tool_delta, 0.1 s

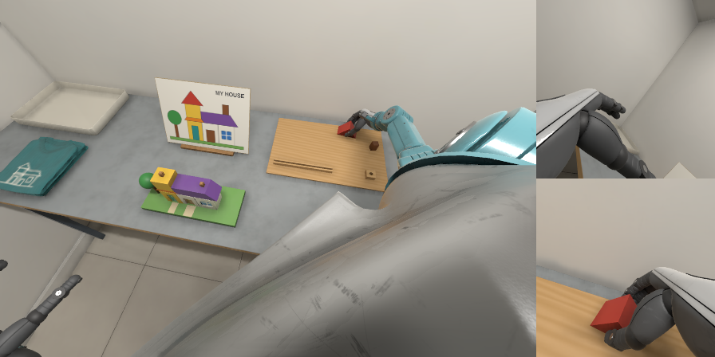R 334 610 625, -44 88 15, 31 0 95, 48, tips 15 14 124, 21 77 125, 4 77 126. L -380 365 42, 15 1 99, 96 25 -15, 96, tips 15 12 123, 21 -106 124, 4 -106 125. Base. Head -38 58. Camera 642, 0 85 53, 100 0 0

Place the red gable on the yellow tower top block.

R500500500500500500485t500508499i500496500m500498499 B500500500
